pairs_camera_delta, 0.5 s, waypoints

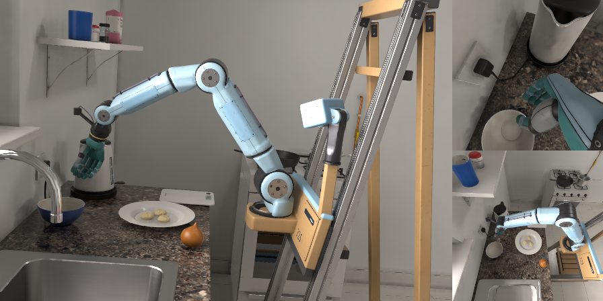R -521 71 1620, -48 82 -31, -7 31 95, 31, tips 15 24 124, 21 70 125, 4 70 125, -12 70 122, -28 73 109. Camera 600, 9 -98 -20

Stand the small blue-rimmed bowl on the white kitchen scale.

position x=-5 y=+26 z=-4 rotation rx=-1.6 ry=+4.2 rz=+2.4 grip=-1 thumb thumb_x=+0 thumb_y=+0 thumb_z=+0 index index_x=+0 index_y=+0 index_z=+0 middle middle_x=+0 middle_y=+0 middle_z=+0 ring ring_x=+0 ring_y=+0 ring_z=+0 little little_x=+0 little_y=+0 little_z=+0
